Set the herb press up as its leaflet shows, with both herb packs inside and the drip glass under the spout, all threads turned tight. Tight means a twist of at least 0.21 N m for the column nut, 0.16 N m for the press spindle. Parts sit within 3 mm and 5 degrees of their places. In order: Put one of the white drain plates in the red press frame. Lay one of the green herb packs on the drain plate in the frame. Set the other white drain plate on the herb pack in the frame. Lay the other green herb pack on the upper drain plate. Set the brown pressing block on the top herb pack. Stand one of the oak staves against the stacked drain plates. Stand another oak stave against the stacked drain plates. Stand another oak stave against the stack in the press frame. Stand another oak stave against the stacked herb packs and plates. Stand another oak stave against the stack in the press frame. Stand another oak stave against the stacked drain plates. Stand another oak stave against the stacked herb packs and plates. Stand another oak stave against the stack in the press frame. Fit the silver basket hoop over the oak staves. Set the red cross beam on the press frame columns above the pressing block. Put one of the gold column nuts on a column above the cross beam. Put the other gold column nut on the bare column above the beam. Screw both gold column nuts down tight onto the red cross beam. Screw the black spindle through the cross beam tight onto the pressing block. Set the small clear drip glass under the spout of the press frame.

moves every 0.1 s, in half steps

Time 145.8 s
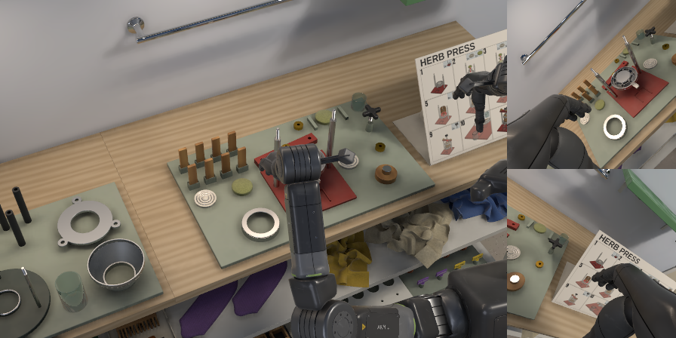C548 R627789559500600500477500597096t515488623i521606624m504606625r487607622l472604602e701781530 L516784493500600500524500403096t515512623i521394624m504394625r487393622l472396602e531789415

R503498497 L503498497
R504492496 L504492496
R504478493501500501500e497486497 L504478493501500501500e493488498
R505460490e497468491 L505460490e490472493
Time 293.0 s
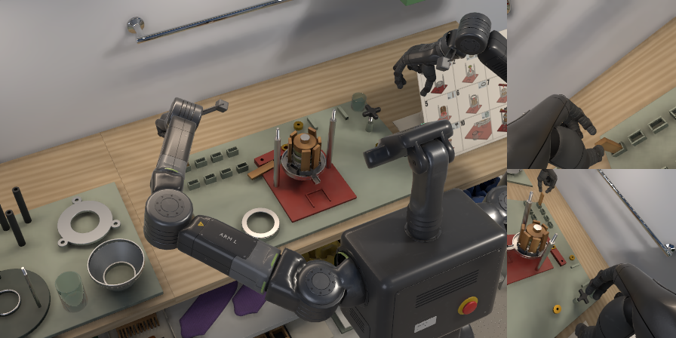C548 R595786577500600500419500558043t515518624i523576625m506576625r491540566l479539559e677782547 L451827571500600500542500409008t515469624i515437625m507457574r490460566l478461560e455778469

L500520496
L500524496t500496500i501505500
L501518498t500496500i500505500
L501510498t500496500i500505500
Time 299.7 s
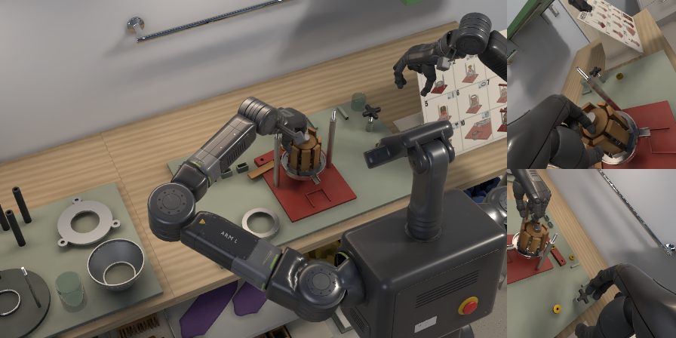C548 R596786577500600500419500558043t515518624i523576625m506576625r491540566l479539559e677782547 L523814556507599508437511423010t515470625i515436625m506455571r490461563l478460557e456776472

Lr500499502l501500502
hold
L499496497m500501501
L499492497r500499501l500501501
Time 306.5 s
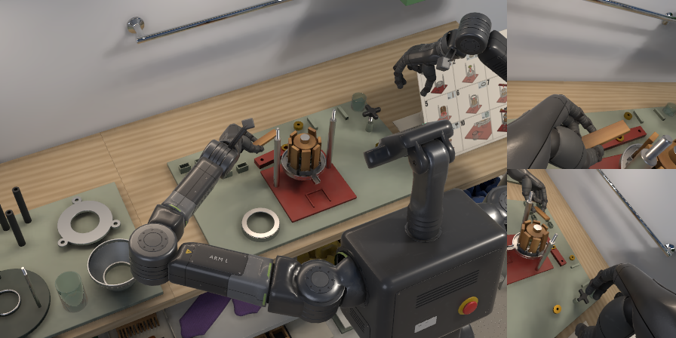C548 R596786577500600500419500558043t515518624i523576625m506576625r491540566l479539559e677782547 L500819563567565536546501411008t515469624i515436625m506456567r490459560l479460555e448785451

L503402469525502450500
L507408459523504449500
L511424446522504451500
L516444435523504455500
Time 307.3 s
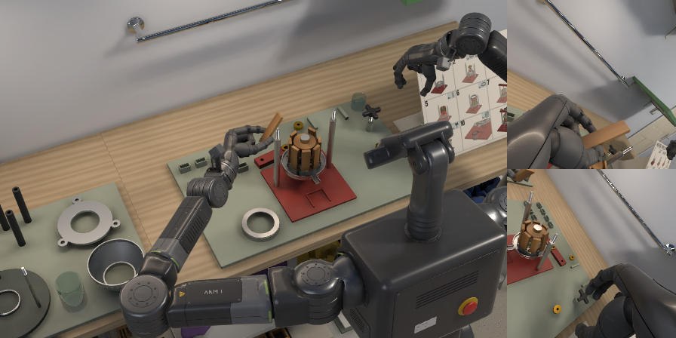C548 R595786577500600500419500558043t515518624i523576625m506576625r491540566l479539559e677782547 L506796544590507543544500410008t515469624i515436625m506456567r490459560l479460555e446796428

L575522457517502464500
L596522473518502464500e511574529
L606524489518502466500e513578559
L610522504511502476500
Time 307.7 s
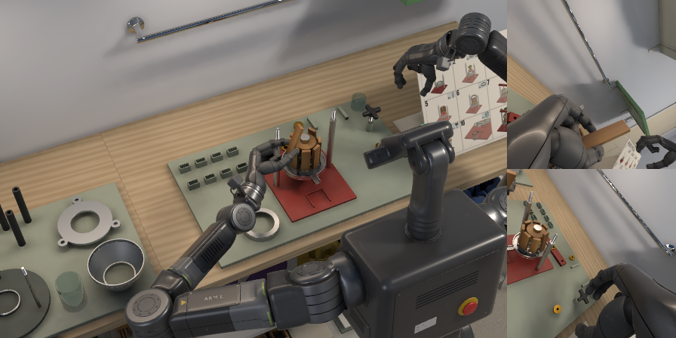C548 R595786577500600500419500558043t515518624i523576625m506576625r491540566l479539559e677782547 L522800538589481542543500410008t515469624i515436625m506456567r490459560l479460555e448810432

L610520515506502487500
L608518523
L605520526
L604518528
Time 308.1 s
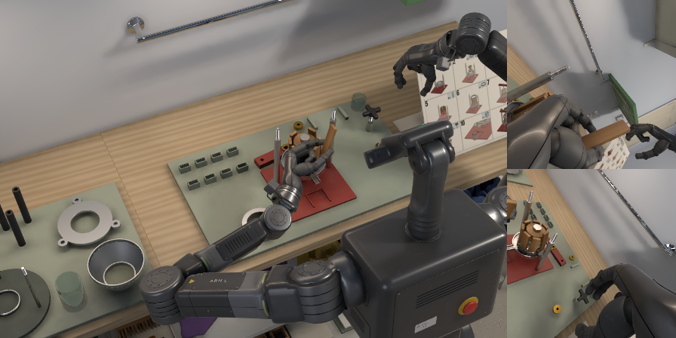C548 R596786577500600500419500558043t515518624i523576625m506576625r491540566l479539559e677782547 L540803542588475541542500409008t515469624i515436625m506456567r490459560l479460555e452818452

L601518529
L585514526
L560510518
L531504510
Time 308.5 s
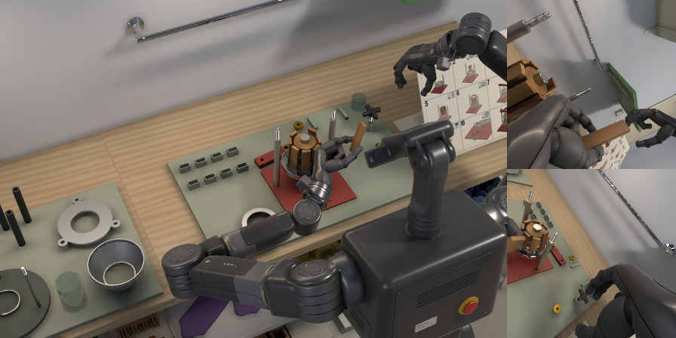C548 R596786577500600500419500558043t515518624i523576625m506576625r491540566l479539559e677782547 L560807548588475541542500409008t515469624i515436625m506456567r490459560l479460555e461824470

hold
hold
hold
L499496497
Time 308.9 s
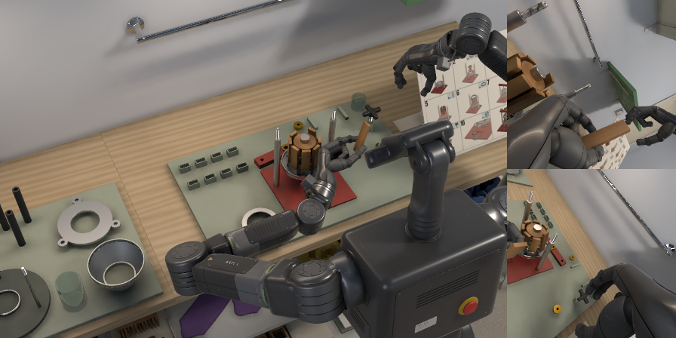C548 R596786577500600500418500558043t515518624i523576625m506576625r491540566l479539559e677782547 L561807549588475541542500409008t515469624i515436625m506456567r490459560l479460555e462824471

hold
hold
Rt500496501i500505501m500495498
Rt500487502i497514502m499482487
Rt500481501i494524500m499471468
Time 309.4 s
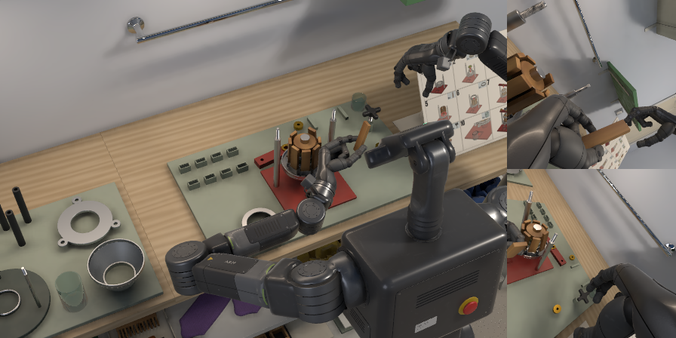C548 R596786577500600500419500558050t515509626i522586627m505563617r491540566l479539559e677782547 L561807549588475541542500409008t515469624i515436625m506456567r490459560l479460555e462824471

Rt501480499i494520498m500474460
Rt501485497i495511497m501488469
Rt500489497i497506497m501497481
hold
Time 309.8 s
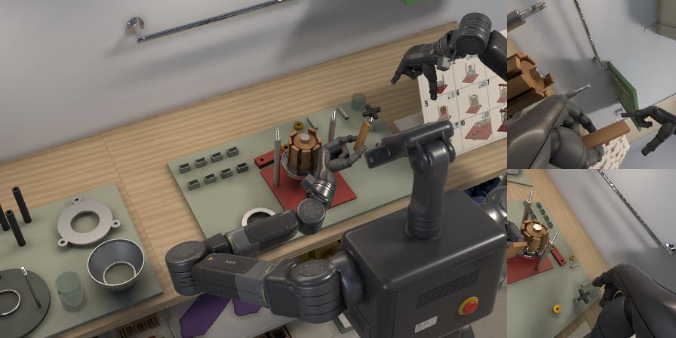C548 R596786577500600500419500558066t516490623i516599626m506544577r491540566l479539559e677782547 L561807549588475541542500409008t515469624i515436625m506456567r490459560l479460555e462824471

Rm500500495 Lt501495499
Rm500500498
hold
R490496489499492502500t500511501i500496500
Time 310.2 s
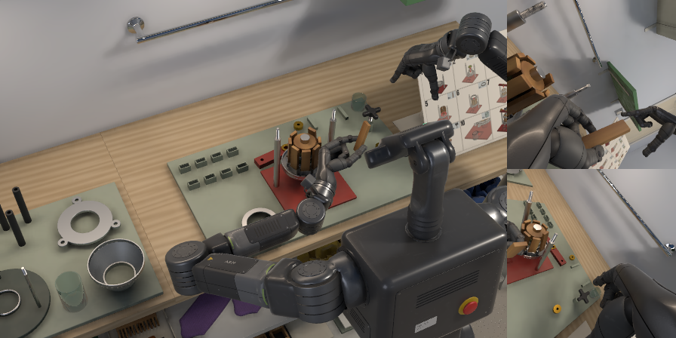C548 R596786577500600500418500558069t515488623i515601625m506544574r491540566l479539559e677782547 L561807549588475541542500409008t515469624i515436625m506456567r490459560l479460555e462824471

R474494475499478506500t500516501i500490500
R457492463499462513500t500516501i500491500
R450492455497450516500t500513500
R446492454496442518500t500514500i500493499
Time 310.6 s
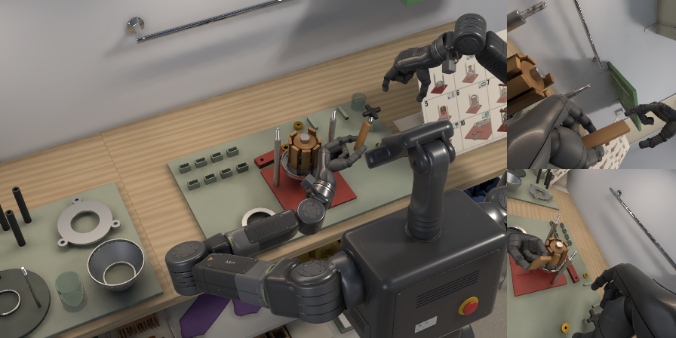C548 R587785570492600498406493534044t515508624i515590626m506544574r491540566l479539559e675783548 L561807549588475541542500409008t515469624i515436625m506456567r490459560l479460555e462824471

R448492454495438520500t500514500i500490499
R447492456495438522500t500512500i500489500
R449494457495438522500t500509500i500488500
R446496455495438520500t500508500i500488500e453520527
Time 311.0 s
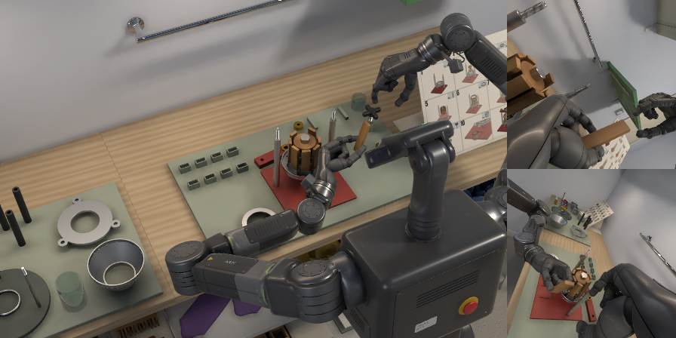C548 R578784563482598490402482499024t515521624i515578625m506544574r491540566l479539559e669788553 L561807549588475541542500409008t515469624i515436625m506456567r490459560l479460555e462824471

R443498452495438520500t500497500i500498500
R447504456497448516500t500503499i500495499m500500499r500500499l500500499
R462512467497466512500t500501500i500498500m500500501r499500500l500499500
R480514480499482506500t500503500i500496500
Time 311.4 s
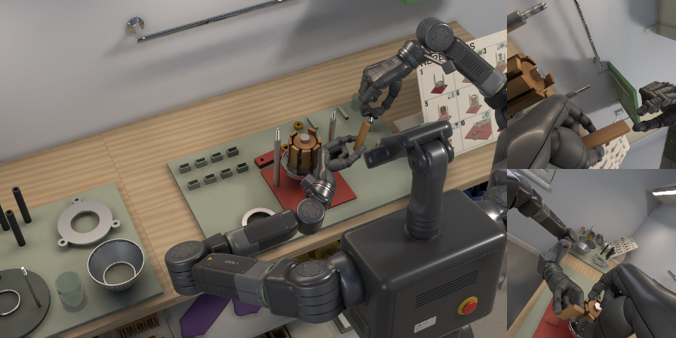C548 R568785555477595480411471465017t515524624i516570625m506543574r490540566l479539559e659792557 L561807549588475541542500409008t515469624i515436625m506456567r490459560l479460555e462824471

Rt500502500i500497500m500500501l500500501
Rt500503499i500496499m500500499l500500499
Rt500501500i500499500m500500499l500501500
Rt500501500i500499500
Rt500504499i500495499m500500497r500500497l501500498
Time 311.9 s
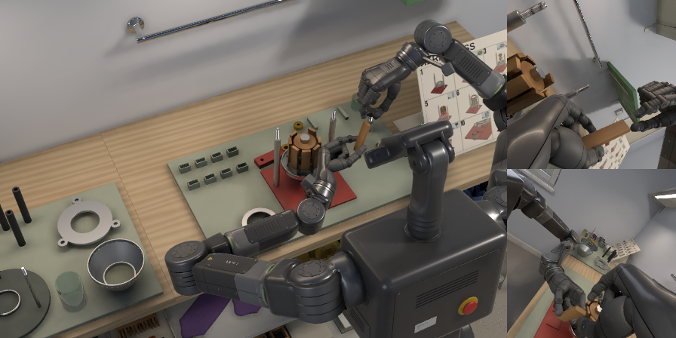C548 R568786554476595480412470463014t515526624i516568625m506543574r490540566l478540559e658793558 L561807549588475541542500409008t515469624i515436625m506456567r490459560l479460555e462824471

R499498497t499500500i499500500m500500501r501500500l500499500
Rt500501500i500499500m500500501
Rt500504500i500496500m500500499r500501499l500500499
Rt500499500i500500501m500500501r500500501l501500501
Rt500498501
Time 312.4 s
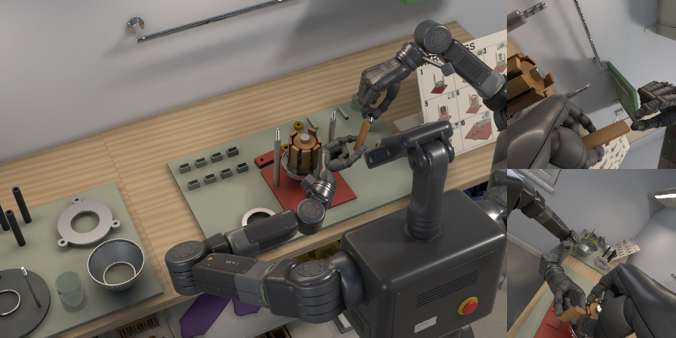C548 R567786554476595480412470464009t515530624i516564625m506543572r490541565l478539558e658793558 L561807549588475541542500409008t515469624i515436625m506456567r490459560l479460555e462824471

Rl500500501
Ri500501500
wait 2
R497502497500498500500
R494508495498496499500
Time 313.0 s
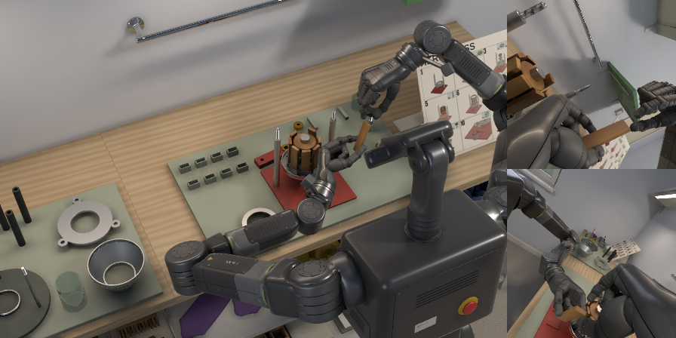C548 R567786554476595480412470463013t515527625i516567626m506543574r490540566l478539559e658793558 L561807549588475541542500409008t515469624i515436625m506456567r490459560l479460555e462824471

R491518491
R491522491
R493522492
R496518494
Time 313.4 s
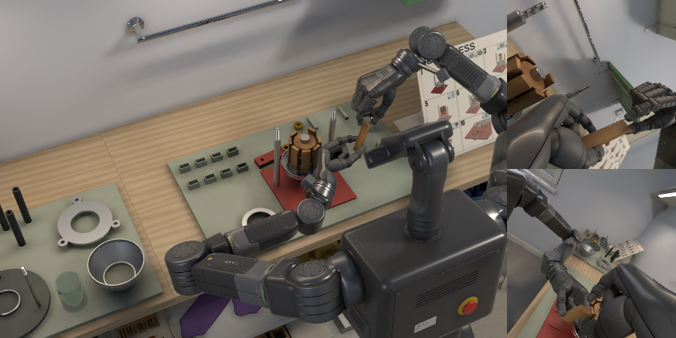C548 R566791553477595479412470462013t515527625i516567626m506543574r490540566l478539559e658795558 L561807549588475541542500409008t515469624i515436625m506456567r490459560l479460555e462824471

R498512495
hold
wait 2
Rt500506500i500494500
hold
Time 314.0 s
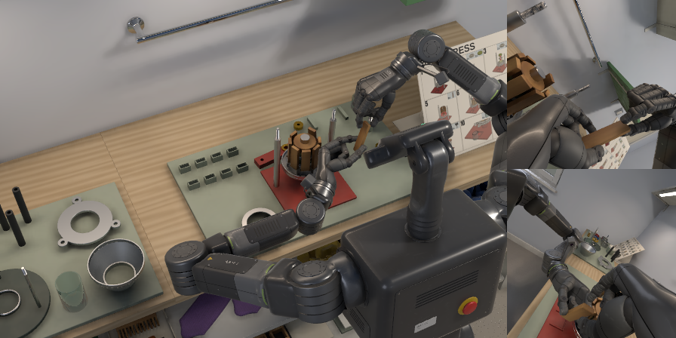C548 R565792552477595479412470462013t515527625i516567626m506543574r490540566l478539559e658796558 L561807549588475541542500409008t515469624i515436625m506456567r490459560l479460555e462824471

Rt500506500i500494500
Rt500505500i500494500
Rt500505500i501494500
Rt500505500i501493500
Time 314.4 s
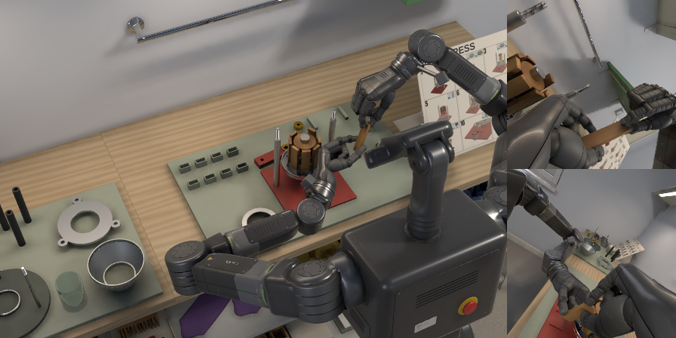C548 R566792553477595479412470462000t515535625i516558626m506543574r490540566l478539559e658796558 L561807549588475541542500409008t515469624i515436625m506456567r490459560l479460555e462824471

Rt500505500i501493500
Rt500503499i500496499
Rt500507497i501492496m500500498r500501498l500501498
Rt501509497m500500497r500500497l501500497
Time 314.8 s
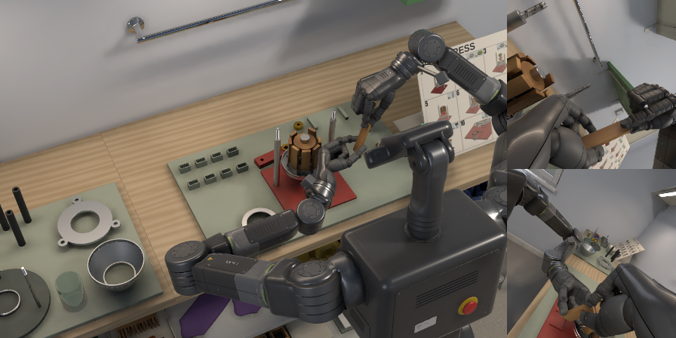C548 R566792553477595479412470462000t515535625i516554626m506543574r490540566l478539559e658796558 L561807549588475541542500409008t515470624i515436625m506456567r490459560l479460555e462824471

Rt501513497i501492497m500500497l501501497
Rt501511497i502491497m500500497r500500497l501501498
Ri502489497m500500497r500500497l500500498
Rm500500497l500500498
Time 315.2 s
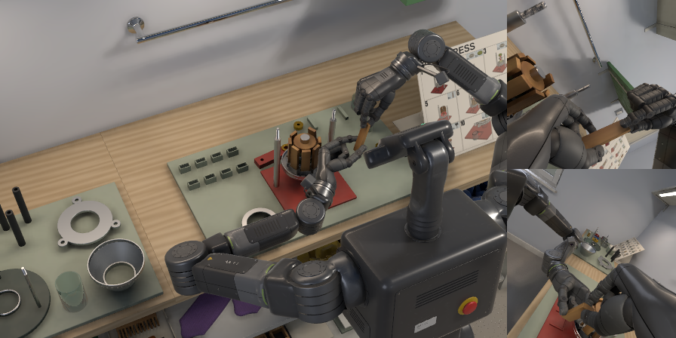C548 R566792553477595479412470462000t515538625i516556626m506543570r491540562l479540556e658796558 L561807549588475541542500409009t515470624i515436625m506456567r490459560l479460555e462824471

Rm500500497r499500497l500500498
hold
Rm500500497r500501498l500501498
Lt500494499
hold
Rm500501499r499501499
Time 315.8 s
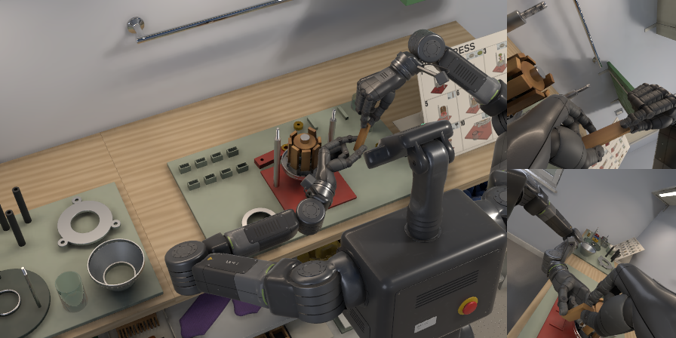C548 R565792553477595479412470462000t515537625i516555626m506543565r490541559l479541553e658796558 L561807549588475541542500409009t515470625i515436625m506456567r490459560l479460555e462824471

hold
hold
Le497482507
Le492456518
Le489436528
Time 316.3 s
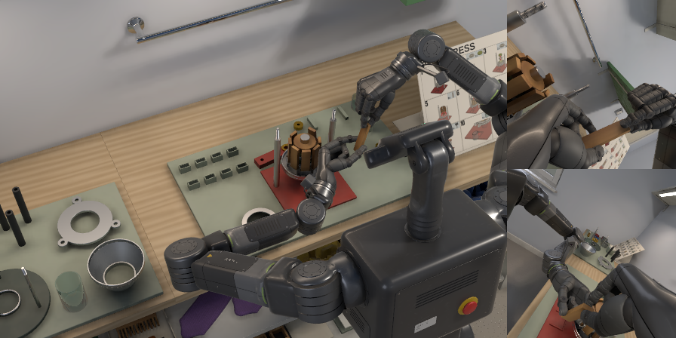C548 R565792552477595479412470462000t515537625i516555626m506544565r490542558l478541552e658796558 L561807549588475541542500409008t515470625i515436625m506456567r490459560l479460555e462821473

Le492428532
Le498426534
Le502424534
Le507422534
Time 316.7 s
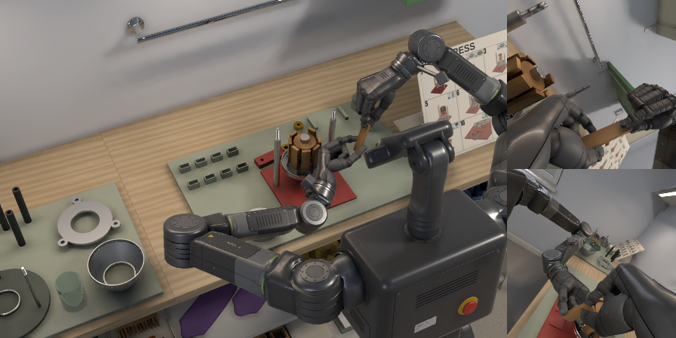C548 R565792553477595479412470462000t515537625i516555626m506544565r490542558l478541552e658796558 L561807549588475541542500409008t515470625i515436625m506456567r490459560l479460555e461807479

Le513420534
L501498498e519420535
Lt500495499e524420535
Lt500498499i500503499e521442525
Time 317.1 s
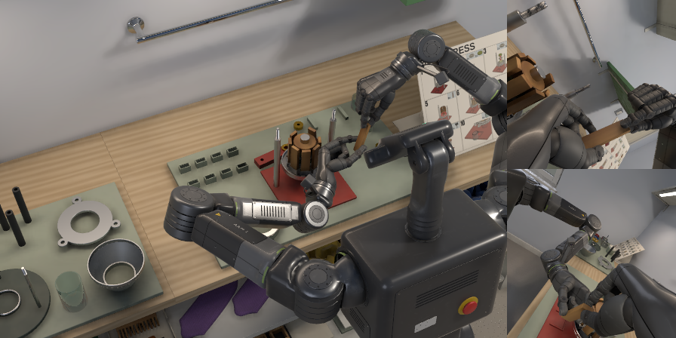C548 R565792552477595479412470462000t515537625i516555626m506544565r490542558l478541552e658796558 L561807549588475541542500409009t515470625i515436625m506456567r490459560l479460555e464791486

Lt500501500i500499500
L499498497
Lt500501500i500498500
Lt500502500i500498500
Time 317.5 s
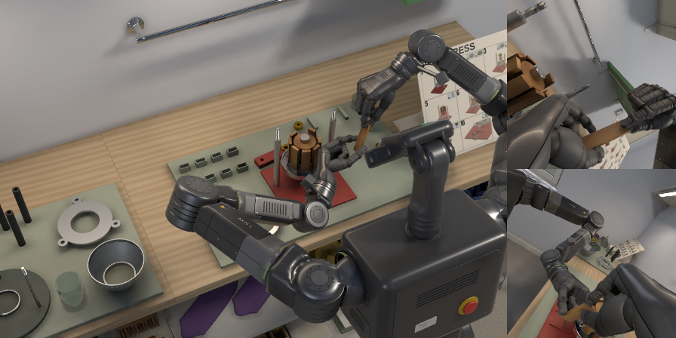C548 R566792553477595479412470462000t515537625i516555626m506544565r490542558l478541552e658796557 L561807549588475541542500409011t515471625i515435625m506456567r490459560l479460555e465788487

Lt500504500i500496500
Lt500510500i500491500m500500502r500500502l500500502
Li500493500m500499504
Lt501505500m500500506r500500502
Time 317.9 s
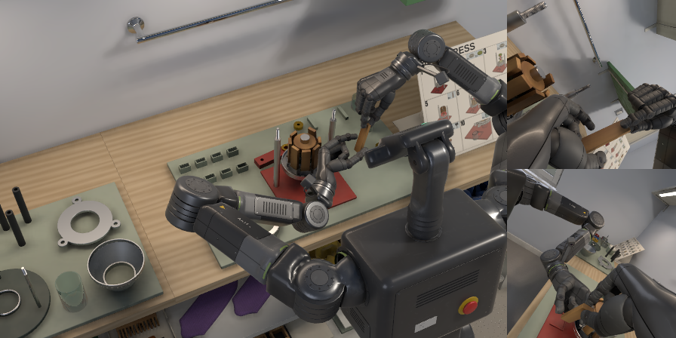C548 R566792553477595479412470462000t515537625i516555626m506544565r490542558l478541552e658796557 L561807549588475541542500409023t514479625i515427625m506456569r490459562l478460556e465788487

Rt502510498r500501499 Lr500500502l500500502
Lr500500502
Lm500500501r500500502
Lm500500501r500500502l500500501
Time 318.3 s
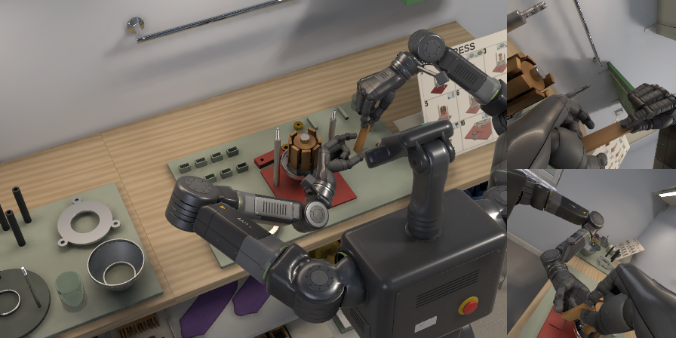C548 R566792553477595479412470462000t515537625i516555626m506544565r490542557l478541552e658796557 L561807549588475541542500409025t515481625i515426625m506456573r490459564l478460558e465788487

hold
Lr500501501
Ll501501501
hold
L499498497
L492500494
L483502490
L469506481e479500473
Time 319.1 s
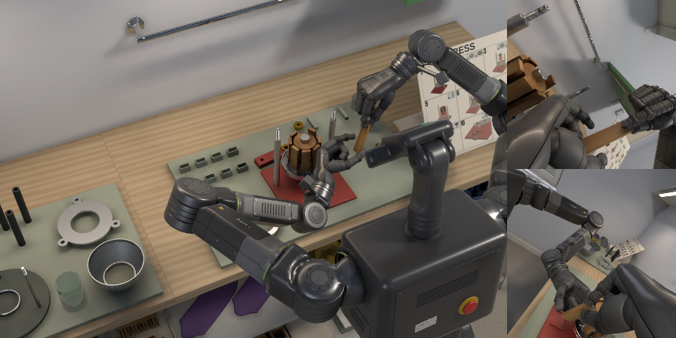C548 R566792553477595479412470462000t515537625i516555626m506544565r490542557l478541552e658796557 L560807548588475541542500409025t515481625i515426625m506457574r490460566l479461559e464788486

L458510476e471498463
L444500474499502508500e464466444
L434486476495504522500e458434419
L419468476491506540500e455398383
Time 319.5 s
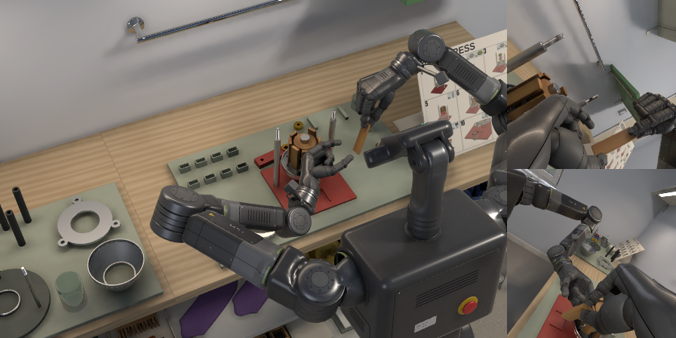C548 R565792553477595479412470462000t515537625i516555626m506544565r490542557l478541552e658796557 L550808544590481540541501409025t515481625i515426625m506457574r490460566l479461559e457782475

L406460470486508555500e458390342
L398456469484508563500e473400327
L402458469483510567500
L411460473483510567500
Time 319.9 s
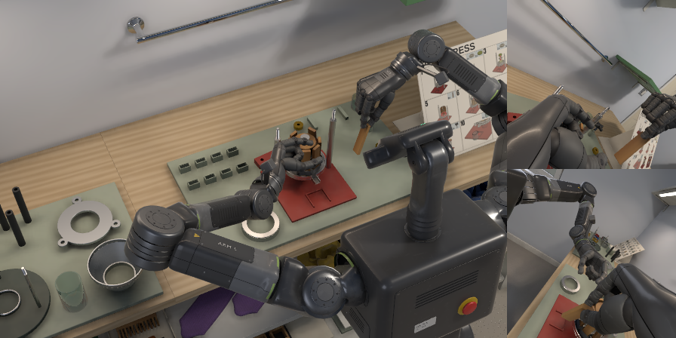C548 R565792552477595479412470462000t515537625i516555626m506544565r490542557l478541552e658796558 L531802538591521535535507406025t515481625i515426625m506457574r490460566l479461559e451763444

L419462476482510569500
L422462478482510569500e513472423
L423462476481510570500e505496445
Rt503510497 L420464477481510570500e497512468
